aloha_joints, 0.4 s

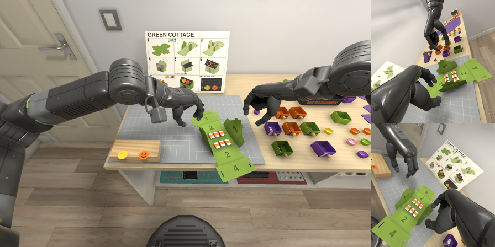R joints 89 70 -66 126 89 -71 31, 404 -206 182, -7 12 -99, 87 49 0, 19, tips 15 23 125, 15 71 125, 7 44 74, -10 40 66, -21 39 59. L joints 85 37 -71 120 74 -59 25, 413 -17 159, 7 -20 -98, -48 85 -21, 34, tips 15 -21 124, 23 -71 126, 6 -69 125, -10 -40 66, -21 -39 59. Torso joints 257. Base. Head 0 45. Camera 108 -1 493, 65 0 -76, 0 -100 0
[1.488, 0.646, -1.243, 2.099, 1.283, -1.029, 0.432, 0.35, 0.015, -0.021, 0.124, 0.023, -0.071, 0.126, 0.006, -0.069, 0.125, -0.010, -0.040, 0.066, -0.021, -0.039, 0.059, 1.560, 1.225, -1.149, 2.201, 1.559, -1.231, 0.538, 0.20, 0.015, 0.023, 0.125, 0.015, 0.071, 0.125, 0.007, 0.044, 0.074, -0.010, 0.040, 0.066, -0.021, 0.039, 0.059, 0.257, 0.000, 0.000, 0.000, -0.001, 0.787]

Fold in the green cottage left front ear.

[1.423, 0.537, -1.300, 2.022, 1.239, -0.892, 0.280, 0.26, 0.015, -0.028, 0.124, 0.023, -0.065, 0.125, 0.006, -0.065, 0.125, -0.010, -0.040, 0.066, -0.021, -0.039, 0.059, 1.561, 1.223, -1.149, 2.202, 1.558, -1.233, 0.541, 0.19, 0.015, 0.023, 0.125, 0.015, 0.070, 0.125, 0.007, 0.044, 0.074, -0.010, 0.040, 0.066, -0.022, 0.039, 0.058, 0.257, 0.000, 0.000, 0.000, 0.001, 0.786]
